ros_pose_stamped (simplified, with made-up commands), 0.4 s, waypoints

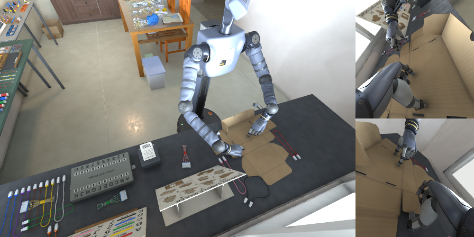R 604 -169 16, 8 24 -97, 31 92 25, 33, tips 15 13 108, 16 78 108, 6 44 75, -10 40 66, -22 39 60. L 525 46 16, 2 -1 -100, -34 94 -1, 54, tips 15 3 124, 15 -88 125, 6 -44 73, -10 -40 65, -22 -39 59. Base. Camera 848 -732 1012, -54 28 -80, 44 90 2
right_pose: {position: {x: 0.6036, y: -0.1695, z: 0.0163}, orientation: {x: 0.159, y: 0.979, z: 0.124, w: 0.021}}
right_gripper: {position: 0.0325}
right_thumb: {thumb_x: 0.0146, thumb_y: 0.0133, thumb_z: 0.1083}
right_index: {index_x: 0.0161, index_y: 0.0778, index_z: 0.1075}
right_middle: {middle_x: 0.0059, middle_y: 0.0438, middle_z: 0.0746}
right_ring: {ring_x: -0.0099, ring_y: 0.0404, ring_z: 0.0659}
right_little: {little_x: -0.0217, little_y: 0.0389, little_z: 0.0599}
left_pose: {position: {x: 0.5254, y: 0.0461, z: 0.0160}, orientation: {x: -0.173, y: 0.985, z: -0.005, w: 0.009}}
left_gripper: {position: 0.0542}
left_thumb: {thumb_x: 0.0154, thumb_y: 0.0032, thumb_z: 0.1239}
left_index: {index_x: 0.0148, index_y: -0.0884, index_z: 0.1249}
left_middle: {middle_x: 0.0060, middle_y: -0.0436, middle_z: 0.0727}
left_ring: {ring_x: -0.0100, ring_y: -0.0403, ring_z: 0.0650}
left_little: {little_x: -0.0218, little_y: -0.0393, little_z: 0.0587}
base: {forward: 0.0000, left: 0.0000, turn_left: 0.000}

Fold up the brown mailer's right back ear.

right_pose: {position: {x: 0.6063, y: -0.1485, z: 0.0484}, orientation: {x: 0.158, y: 0.962, z: 0.220, w: 0.034}}
right_gripper: {position: 0.0259}
right_thumb: {thumb_x: 0.0179, thumb_y: 0.0198, thumb_z: 0.1051}
right_index: {index_x: 0.0159, index_y: 0.0777, index_z: 0.1070}
right_middle: {middle_x: 0.0060, middle_y: 0.0438, middle_z: 0.0747}
right_ring: {ring_x: -0.0107, ring_y: 0.0404, ring_z: 0.0661}
right_little: {little_x: -0.0210, little_y: 0.0389, little_z: 0.0597}
left_pose: {position: {x: 0.5219, y: 0.0519, z: -0.0106}, orientation: {x: -0.171, y: 0.985, z: 0.002, w: 0.000}}
left_gripper: {position: 0.0393}
left_thumb: {thumb_x: 0.0152, thumb_y: -0.0025, thumb_z: 0.1248}
left_index: {index_x: 0.0155, index_y: -0.0908, index_z: 0.1253}
left_middle: {middle_x: 0.0060, middle_y: -0.0436, middle_z: 0.0729}
left_ring: {ring_x: -0.0101, ring_y: -0.0404, ring_z: 0.0645}
left_little: {little_x: -0.0215, little_y: -0.0393, little_z: 0.0587}
